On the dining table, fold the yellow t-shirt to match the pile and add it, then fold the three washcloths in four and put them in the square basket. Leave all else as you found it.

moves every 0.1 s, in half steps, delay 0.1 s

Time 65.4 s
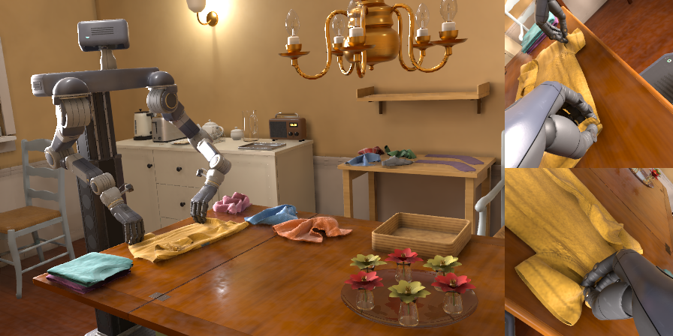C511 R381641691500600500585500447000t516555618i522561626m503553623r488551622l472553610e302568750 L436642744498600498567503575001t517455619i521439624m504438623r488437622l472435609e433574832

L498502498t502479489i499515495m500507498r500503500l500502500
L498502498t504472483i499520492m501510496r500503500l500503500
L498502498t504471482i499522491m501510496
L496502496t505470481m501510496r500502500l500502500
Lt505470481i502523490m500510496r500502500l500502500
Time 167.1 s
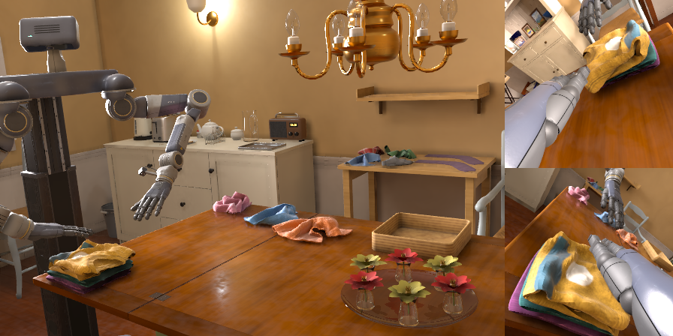C511 R347622609518595524566470569030t555604574i527644597m504653602r482645598l460623585e266581626 L404620672493598481529520594028t556396574i527359600m505347602r482355598l461380588e441528763

R501516508501470494500 L513518505496512500500
R501518508503470492500 L513518505498512500500
R501522510501478494500 L512518503498512500500e511490467
R499528514500490498500 L512518503496512500500e505506485
R498532516e502506504 L511518505496514500500e502514496
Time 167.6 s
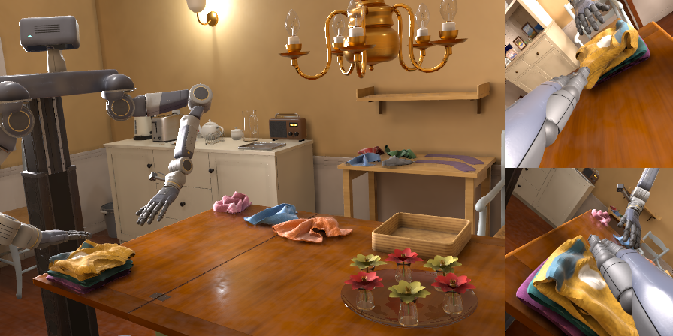C511 R347628611517594530546466582030t555604574i527644597m504653602r482645598l460623585e271580618 L408625672490597479540523589028t556396574i527359600m505347602r482355598l461380588e445523752

R496532517500500500500e500500502 L511516507498514500500e502514496
R496534517e503504510 L513516505498512500500e501512492
R498536516 L512518503498512500500e501516492
R498530518502500500500 L508518501498510500500e501516492
R497524526504500498500 L502518498e501518490
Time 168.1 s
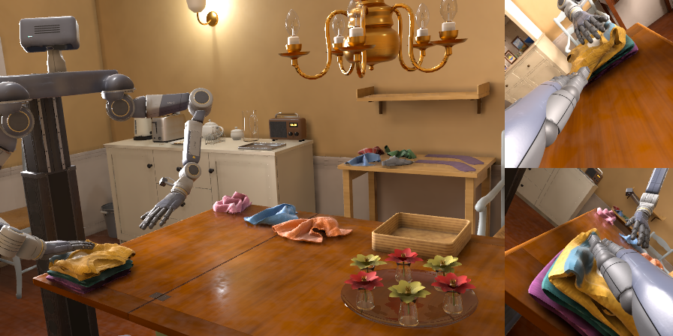C511 R347637615517594530545466582030t555604574i527644597m504653602r482645598l460623585e271582621 L411630673487597478550526582028t556396574i527359600m505347602r482355598l461380588e445527751

R498518534506500495500 L495518494
R496516539508500495500 L493518493
R496516539510500495500 L495518492
R498516536510500495500 L495518492
R497516530506500497500 L495518492
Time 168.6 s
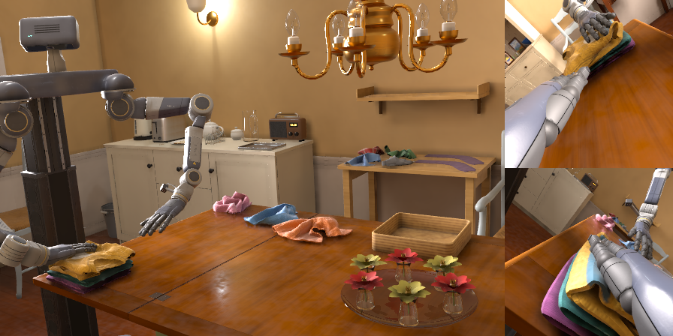C511 R346643625521591537544458579030t555604574i527644597m504653602r482645598l460623585e271585627 L410635671486597478551526582028t556396574i527359600m505347602r482355598l461380588e445532749

R498514518 L495518492
R497512506 L493518493
R498512502 L493518493
R498510502 L493518493
R498504502 L495518492
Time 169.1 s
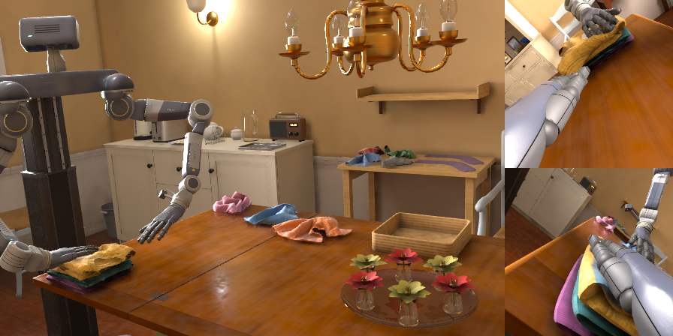C511 R346646628521590538544456579030t555604574i527644597m504654602r482645598l460623585e272586629 L409640669486597478551526582028t556396574i527359600m505347602r482355598l461380588e445537746

L495514494
L496506498
hold
hold
R501474490
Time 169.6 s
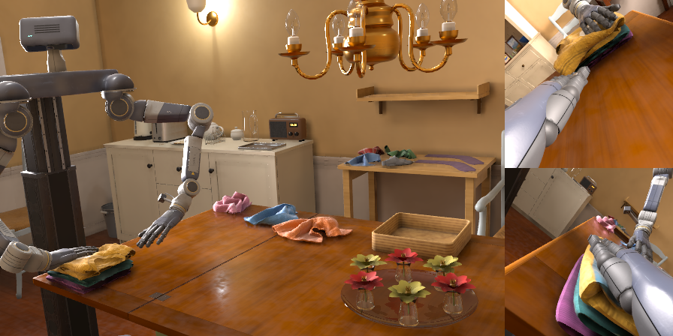C511 R346647628521590538544456579030t555604574i527644597m504654602r482645598l460623585e272586630 L408643668486597478551526582028t556396574i527359600m505347602r482355598l461380588e444540745

R502450480
R503440476
R504444477
R506466483500508500500
R511490487500516500500
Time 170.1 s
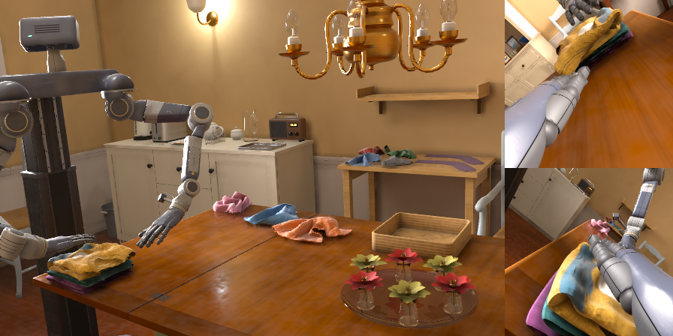C511 R347634623521590538544457579030t555604574i527644597m504654602r482645598l460623585e271584627 L408643668486597478551526582028t556396574i527359600m505347602r482355598l461380588e444540745

R513498489500518500500
R511498489500518500500
R513500489500520500500
R513500489500520500500e495504513
R513498489498518500500
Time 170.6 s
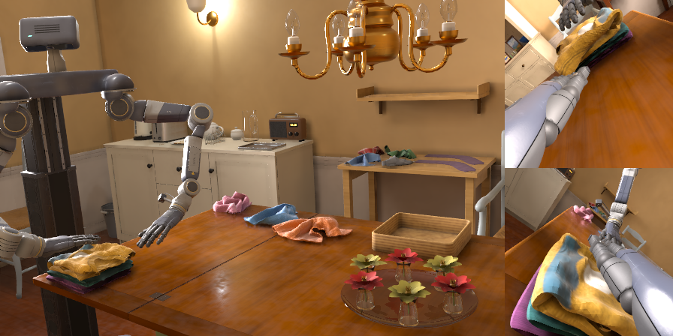C511 R351634619527590534558457569030t555604574i527644597m504654602r482645598l460623585e270585631 L408643668486597478551526582028t556396574i527359600m505347602r482355598l461380588e444540745

R511498489498518500500
R511500489500518498500
R513500489500518500500
R513498489500518500500
R511498489500518500500
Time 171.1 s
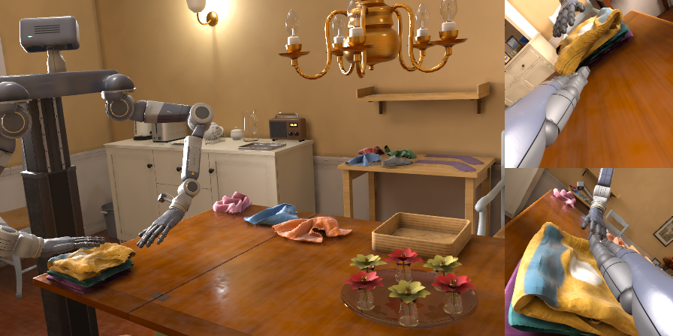C511 R355634615532590528569457558030t555604574i527644597m504654602r482645598l460623585e270586635 L408643668486597478551526582028t556396574i527359600m505347602r482355598l461380588e444540745

R511498489498520500500
R513498489498520500500
R513498489500518500500
R511502491500516500500
R507516493498510500500
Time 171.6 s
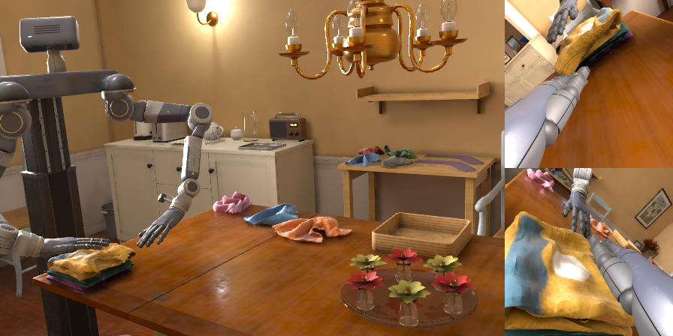C511 R359633611537591521579458545030t555604574i527644597m504654602r482645598l460623585e270588640 L408643668486597478551526582028t556396574i527359600m505347602r482355598l461380588e444541745

R504528496
R502534498
R502536498
R502536498
R500534498e509504493 L498500500
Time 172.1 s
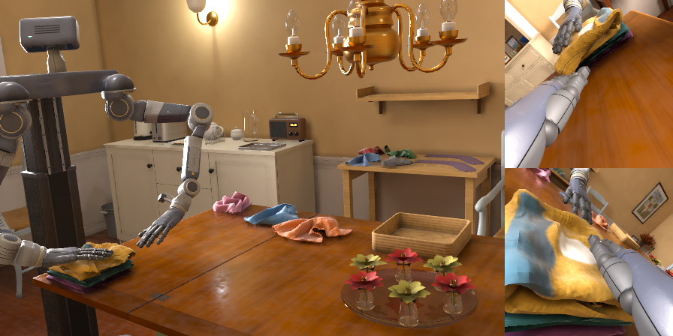C511 R360642610537591520580458543030t555604574i527644597m504654602r482645598l460623585e273590641 L408643668486597478551526582028t556396574i527359600m505347602r482355598l461380588e444541745

R500520500 L491500489
R498506500 L483498476
L481498472
L481498472
L481498472
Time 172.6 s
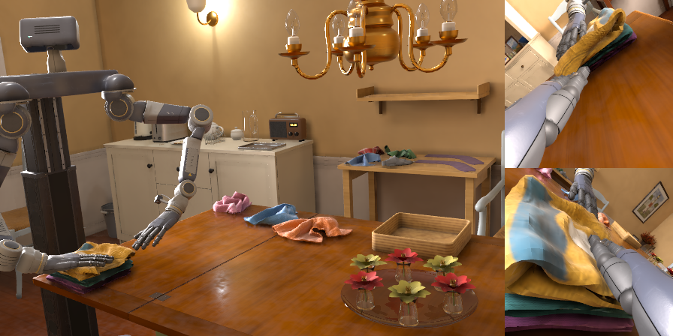C511 R361646610537591520580458543030t555604574i527644597m504654602r482645598l460623585e275590640 L405643663486597478551526582028t556396574i527359600m505347602r482355598l461380588e444542742

Rt501500500 L479498472
L479498472
L481498472
L481498472
L481500474
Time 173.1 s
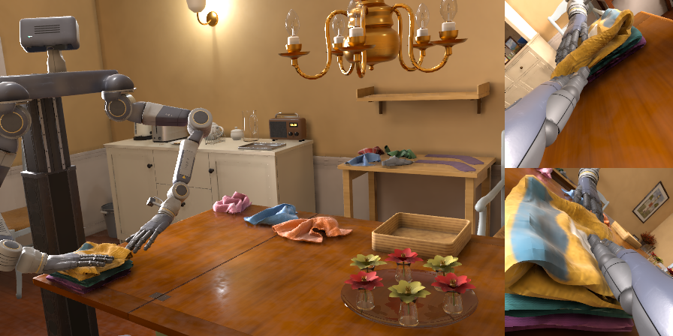C511 R360646610537591520580458543030t556604574i527644597m504654602r482645598l460623585e275590640 L400643655486597478551526582028t556396574i527359600m505347602r482355598l461380588e444545735

Rt499500501 L488500485
L496498496
hold
Rt501500500
hold
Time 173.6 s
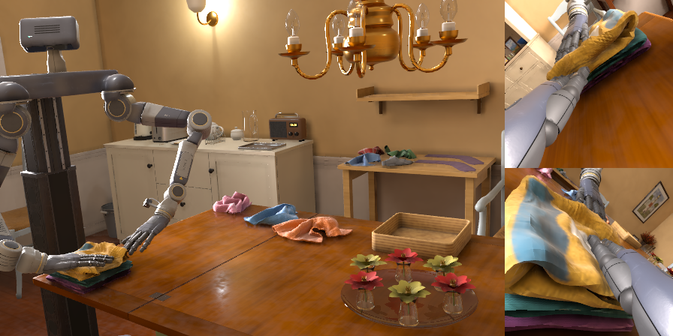C511 R360646610537591520580458543030t556604575i527644597m504654602r482645598l460623585e275590640 L398643652486597478551526582028t556396574i527359600m505347602r482355598l461380588e444546732

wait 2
Rt498501500
L503500508
Rt498501500 L510502519
L517504528
Rt500500499 L519506532
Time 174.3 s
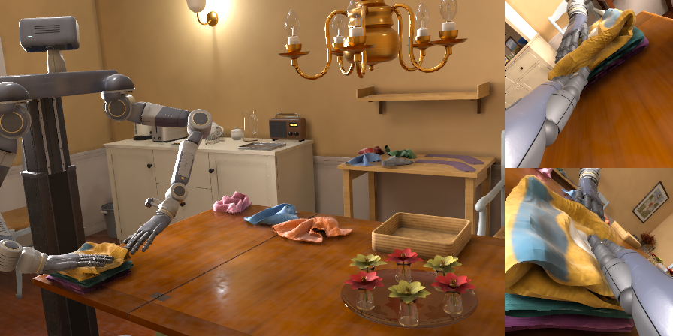C511 R360646610537591520580458543030t556604575i527644597m504654602r482645598l460623585e275590640 L400643654486597478551526582028t556396574i527359600m505347602r482355598l461380588e444546734

L517506532
Rt499500500 L517504530
R498490502 L519494532
R498474502 L522476538
R498464500t501500500 L523462544
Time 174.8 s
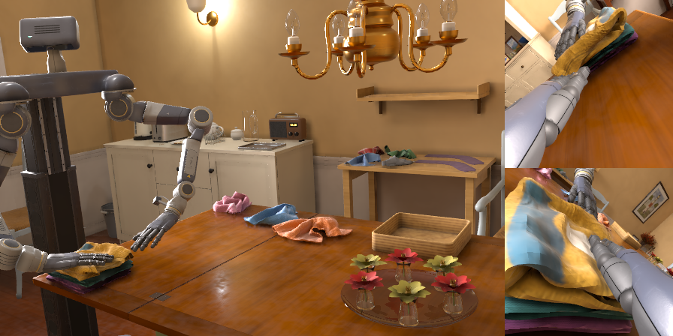C511 R360644610537591520580458543030t555604574i527644597m504654602r482645598l460623585e274590641 L406643663487597478551526582028t556396574i527359600m505347602r482355598l461380588e444543741

R498460500t501500500 L523458546
R500458502 L516458537502496500500
R500458502 L496460521506488499500
R494460497500506502500 L481462508508480499500
R483462492501516506500 L476462504508478497500
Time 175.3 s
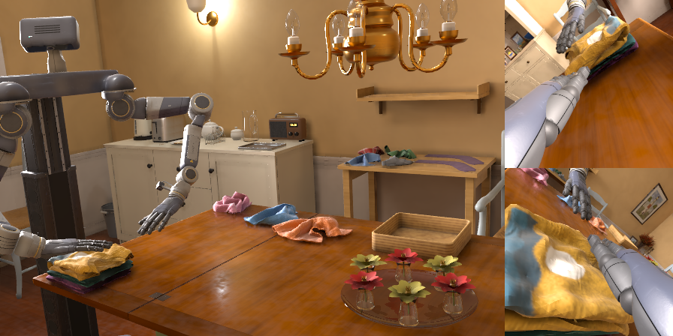C511 R361633610537591519580458543030t556604574i527644597m504654602r482645598l460623585e272588641 L408632672488597480546524586028t556396574i527359600m505347602r482355598l461380588e445531751

R475464489499522510500e468480517 L476462504508478497500
R475464489497526512500 L478462504508478499500
R475464489497526512500 L478462504508478499500
R474464487499526512500 L478464504510478497500
R474464487499526514500 L478462502508478497500
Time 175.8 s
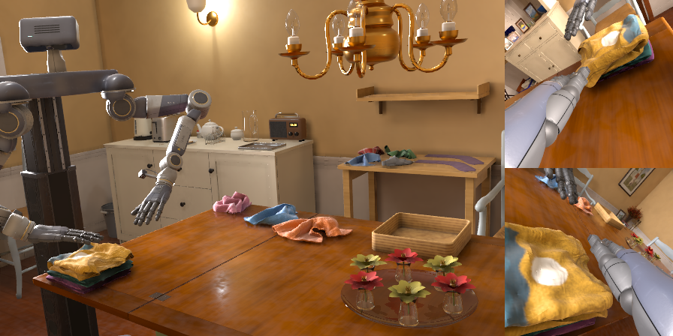C511 R354623606530595510592468524030t556604574i527644597m504654602r482645598l460623585e264584646 L403622673494599485526516595028t556396574i527359600m505347602r482355598l461380588e442529760

R474464487499526514500 L476462502508478499500
R475464489497524512500 L476462504508478499500
R474466487497524512500 L478462504508478497500
R474466487497526512500 L478462504508478497500
R474464487497526512500 L478462504510478497500
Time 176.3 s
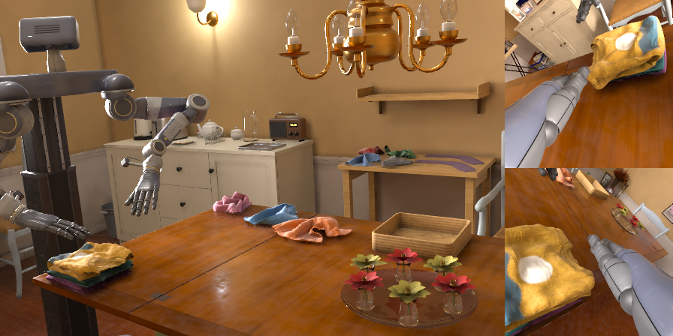C511 R347614601519598503598480501030t556604574i527644597m504654602r482645598l460623585e258579651 L397611674498600492506508600028t556396574i527359600m505347602r482355598l461380588e439533766

R476464486499524512500e488490501 L478464504510478497500
R474466487499524514500 L478464504508478497500
R479472490499520510500 L482470504506482497500
R489484495498512504500 L490484503504490500500
L496496502502498500500
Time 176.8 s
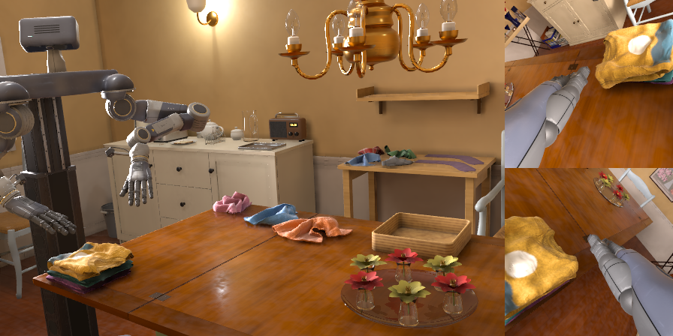C511 R340605598509600498597491480030t556604574i527644597m504654602r482645598l460623585e256577652 L392602675500600499486501599028t556396574i527359600m505347602r482355598l461380588e439541763

hold
hold
Le491516511
Le475544527
L500500502e459564534
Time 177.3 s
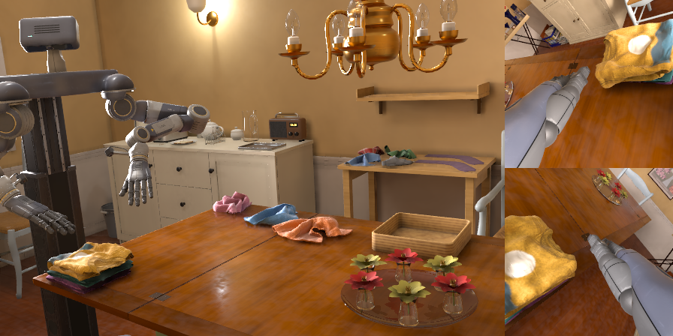C511 R341605598509600498597491479030t556604574i527644597m504654602r482645598l460623585e256577652 L392602675500600500486500599028t556396574i527359600m505347602r482355598l461380588e438543762

Le451570533
Le447568528
Le442566524
Le438566519
Le435564515
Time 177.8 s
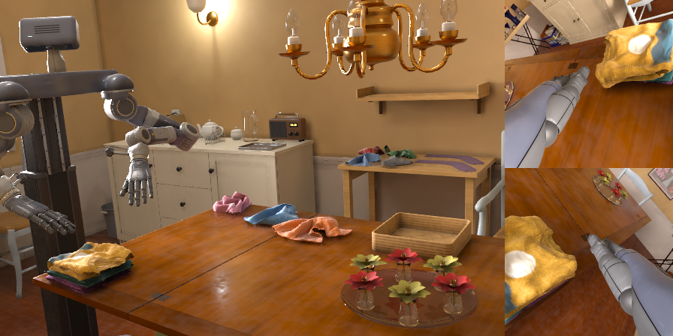C511 R341605598509600498597491479030t556604574i527644597m504654602r482645598l460623585e256577652 L392602675500600500486500599028t556396574i527359600m505347602r482355598l461380588e425561771

Le433560509
L502508500500506500500e450536507
L510524495500516500500e489500511
L517534492500524500500e517476510
L521536492500526500500
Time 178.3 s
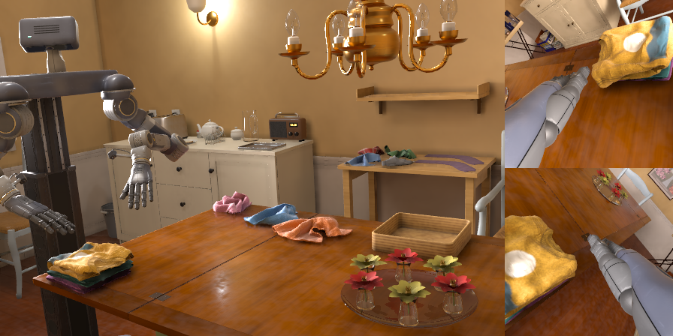C511 R340605598509600498597491479030t556604574i527644597m504654602r482645598l460623585e256577652 L393606674500600500495500600028t556396574i527359600m505347602r482355598l461380588e412572774

L519538492500526500500
L519536490500526500500
L519536490498524500500
L517536492498524500500
L517536494500526500500
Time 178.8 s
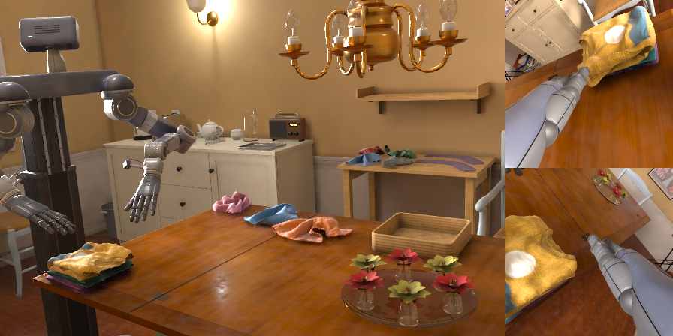C511 R341605598509600498597491479030t556604574i527644597m504654602r482645598l460623585e256577652 L399616672500600500519500598028t556396574i527359600m505347602r482355598l461380588e420564773

L519536492500526500500
L519536492498526500500
L519536492498526500500
L519536492500524500500e517498472
L517536492500524498500e509510473
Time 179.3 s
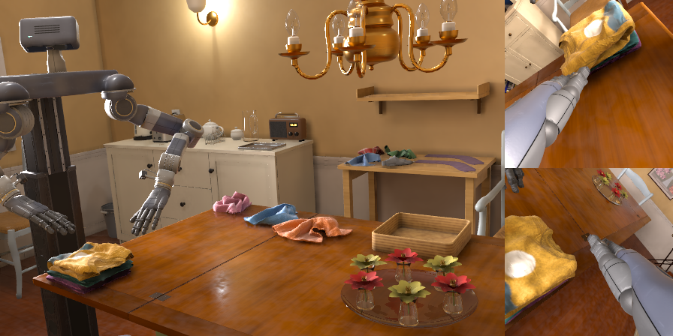C511 R341605598509600498597491479030t556604574i527644597m504654602r482645598l460623585e256577652 L405626669500600500543500590028t556396574i527359600m505347602r482355598l461380588e430558767

L509532491500520498500
L499526488500510500500
L491520487
L489518487
L489514487
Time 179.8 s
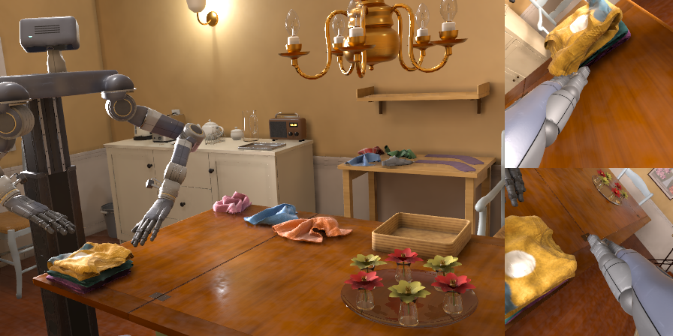C511 R341605598509600498597491479030t556604574i527644597m504654602r482645598l460623585e256577652 L406634666500600500553500585028t556396574i527359600m505347602r482355598l461380588e431561760

L488506483
L488500481
L488498481
L488498481
L486498481
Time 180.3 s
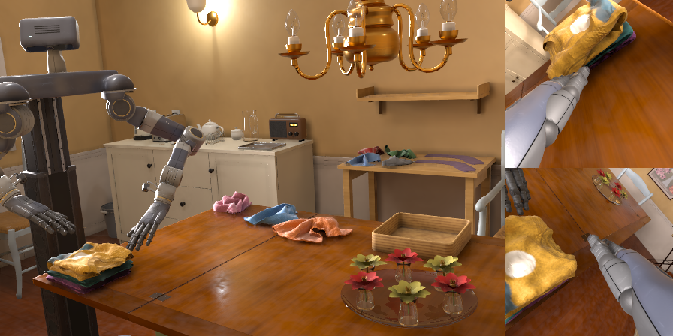C511 R341605598509600498597491479030t556604574i527644597m504654602r482645598l460623585e256577652 L403636661500600500553500585028t556396574i527359600m505347602r482355598l461380588e432564755

L486500481
L486500481
L488498481
L488498481
L493496493
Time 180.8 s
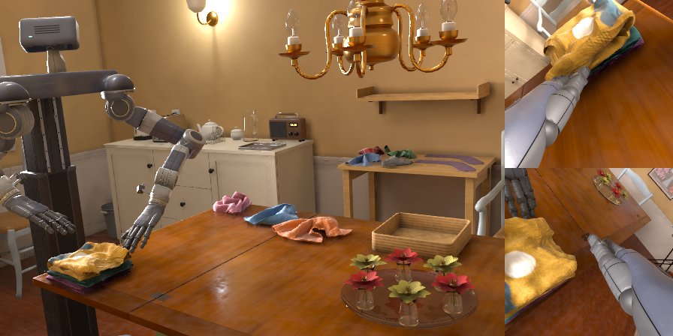C511 R340605598509600498597491479030t556604574i527644597m504654602r482645598l460623585e256577652 L400636655500600500553500585028t556396574i527359600m505347602r482355598l461380588e432566749

L507490513
L517486528
L520484534e504478534
L513480533500494500500e502478534
L501474528500486500500
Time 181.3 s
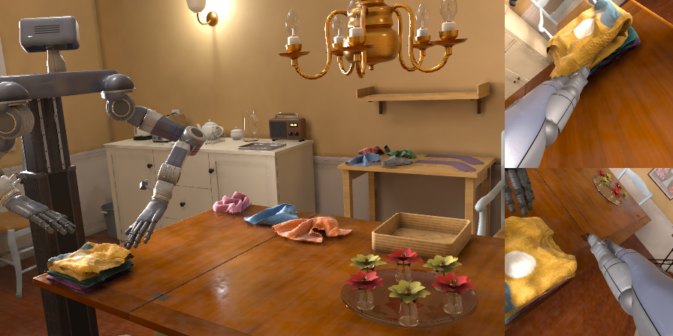C511 R341605598509600498597491479030t556604574i527644597m504654602r482645598l460623585e256577652 L403632660500600500553500585028t556396574i527359600m505347602r482355598l461380588e432563753

L493468525500480500500
L490464523500478500500
L491464525500478500500
L491466525500478500500
L491466525500476500500
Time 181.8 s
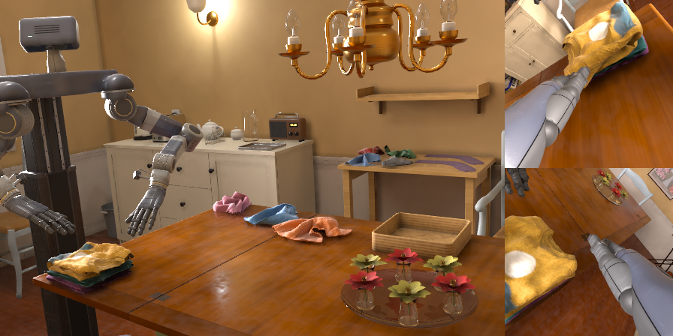C511 R340605598509600498597491479030t556604574i527644597m504654602r482645598l460623585e256577652 L401623667500600499535501594028t556396574i527359600m505347602r482355598l461380588e429561764

L491466525500476500500
L491466525500478500500
L491466525502478500500
L491466525502478500500
L491466525500478500500
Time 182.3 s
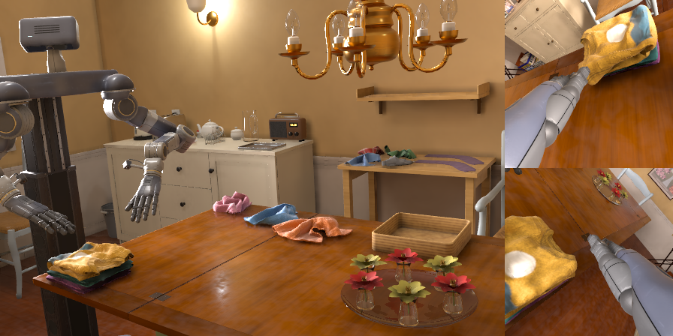C511 R341605598509600498597491479030t556604574i527644597m504654602r482645598l460623585e256577652 L399614673500600500513500599028t556396574i527359600m505347602r482355598l461380588e420563774

L491466525500478500500
L491466525500478500500e478498522
L493466525500478500500e484494520
L493466527502478500500e480498518
L492474521502484500500
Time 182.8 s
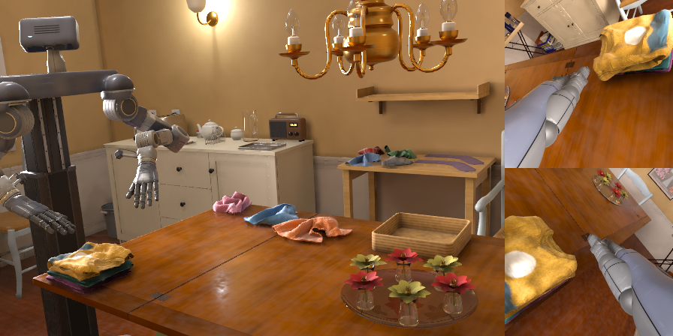C511 R340605598509600498597491479030t556604574i527644597m504654602r482645598l460623585e256577652 L397605680500600499491501600028t556396574i527359600m505347602r482355598l461380588e412564782

L495488509
L498498502500498500500
hold
hold
Rt503498501i500498502
Rt519481511i498490510m500493506r501498502
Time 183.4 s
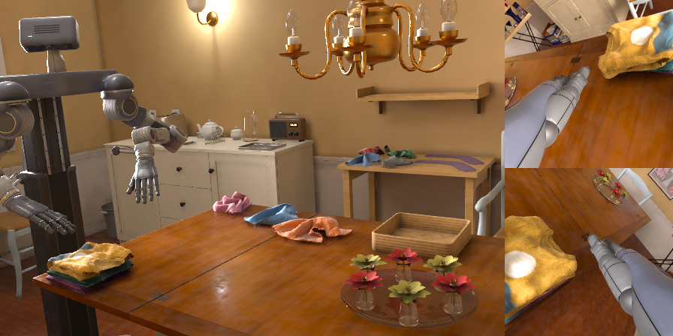C511 R340605598509600498597491479030t556604574i527644597m504654602r482645598l460623585e256577652 L396602682500600500486500599028t556396574i527359600m505347602r482355598l461380588e410564783

Rt521452530i496480518m500481515r502490510l502497504
Rt500424544i496473521m500466520r503483514l505492510
Rt457410540i496474517m500467516r504473518l509484515
Rt441429522i498481510m500475509r503473515l509485513
Rt458458505m500485503r502480509
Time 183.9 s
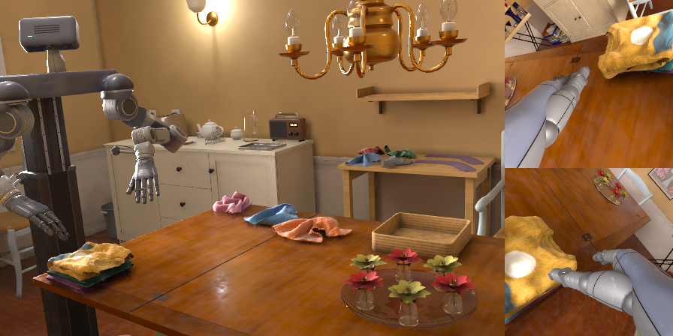C511 R340605598509600498597491479072t563532619i522616620m504621623r485627613l465615594e256577652 L396602682500600500486500599028t556396574i527359600m505347602r482355598l461380588e410564783

Rt482480497
Rt491492498l501499501
Lt503502501i500499499m500500501l499498498
Lt519519511i498507507m500506506r500502502
Lt521548530i496520517m500519516r502511510l501500501
